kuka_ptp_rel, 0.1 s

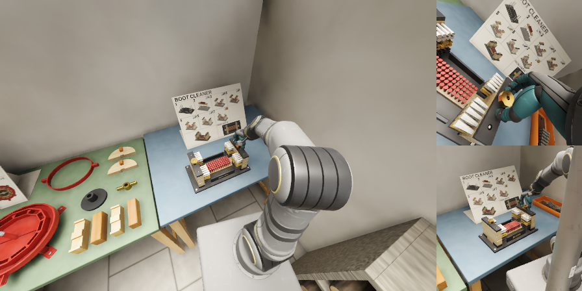R joints -7 1 -25 122 34 29 -52, 461 -73 140, -2 0 -100, 99 14 -2, 39, tips 13 13 104, 20 65 106, 5 65 106. Torso joints 507. Base. Camera 16 140 658, 66 -16 -74, -23 -97 0

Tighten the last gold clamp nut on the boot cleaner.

PTP_REL {A1 2.39, A2 3.87, A3 0.23, A4 -4.24, A5 1.99, A6 8.73, A7 -10.73}
GRIP(39.7)
